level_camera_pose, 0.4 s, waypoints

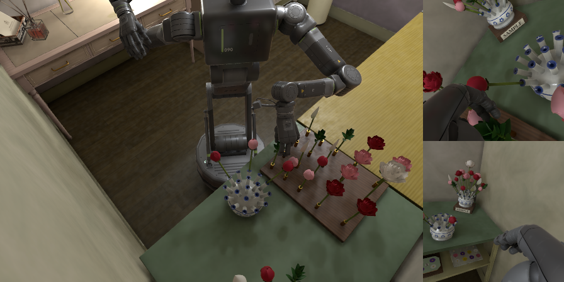R -284 673 901, 46 86 -23, -3 -25 -97, 96, tips 15 -12 123, 21 106 124, 4 106 125, -13 107 122, -28 104 102. L 234 888 559, 0 100 0, -17 0 99, 43, tips 15 -17 124, 24 -75 125, 6 -75 125, -10 -41 58, -21 -40 53. Base. Camera 1092, -3 83 55, 100 3 0
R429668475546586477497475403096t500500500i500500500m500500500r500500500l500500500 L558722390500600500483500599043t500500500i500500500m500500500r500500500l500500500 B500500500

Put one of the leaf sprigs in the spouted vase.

R429668475545586477497476403096 L554712397499600500483500599027t500491499i500505499m500505499r499499497l500499497 B500500499
